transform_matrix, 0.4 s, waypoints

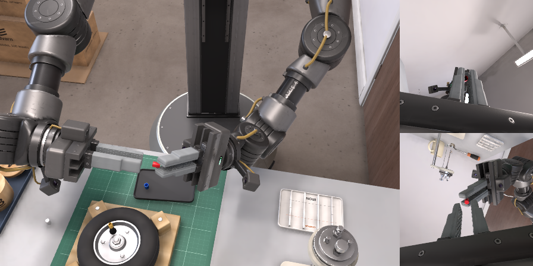R 713 -151 1034, 8 98 -19, -87 -2 -50, 17. L 716 -102 1025, 55 -68 49, -49 20 85, 8. Camera 1071 -41 1554, -62 -1 -78, -1 100 -1
right matrix: 0.491 -0.867 0.083 0.713 -0.206 -0.023 0.978 -0.151 -0.846 -0.497 -0.190 1.034; gripper: 0.017
left matrix: 0.674 -0.492 0.551 0.716 0.705 0.205 -0.679 -0.102 0.221 0.846 0.485 1.025; gripper: 0.008

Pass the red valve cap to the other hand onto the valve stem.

right matrix: 0.489 -0.868 0.091 0.714 -0.210 -0.016 0.977 -0.131 -0.847 -0.497 -0.190 1.030
left matrix: 0.674 -0.493 0.551 0.716 0.705 0.205 -0.679 -0.101 0.222 0.846 0.486 1.025; gripper: 0.005
